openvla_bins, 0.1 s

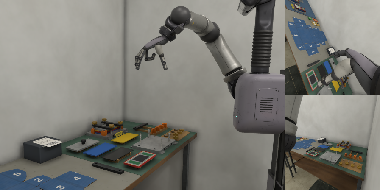R 32 -100 924, -2 99 15, -99 -4 14, 81, tips 13 -11 103, 20 89 104, 5 90 105, -9 34 56. Base. Camera 1307, 2 -99 -15

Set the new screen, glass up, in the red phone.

121 143 141 128 133 129 255 128 128 128 128 128 128 128 128 128 128 128 128 128 128 128
